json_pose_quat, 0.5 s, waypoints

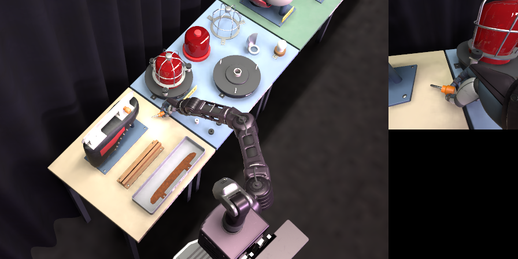R 659 -255 21, 18 56 -81, 89 -44 -11, 6, tips 11 27 104, 12 55 105, 5 36 57, -8 34 51, -17 33 46. Base. Camera -134 424 1922, 30 -34 -89, -69 -72 4
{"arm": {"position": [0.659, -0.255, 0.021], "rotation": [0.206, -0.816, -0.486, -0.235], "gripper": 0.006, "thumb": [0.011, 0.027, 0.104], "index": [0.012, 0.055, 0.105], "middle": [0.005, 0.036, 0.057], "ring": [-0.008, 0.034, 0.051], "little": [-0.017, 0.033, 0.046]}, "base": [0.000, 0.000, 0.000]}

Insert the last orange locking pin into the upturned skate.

{"arm": {"position": [0.631, -0.211, 0.088], "rotation": [0.279, -0.844, -0.391, -0.239], "gripper": 0.000, "thumb": [0.016, 0.050, 0.094], "index": [0.017, 0.030, 0.094], "middle": [0.005, 0.037, 0.053], "ring": [-0.008, 0.035, 0.048], "little": [-0.018, 0.034, 0.043]}}
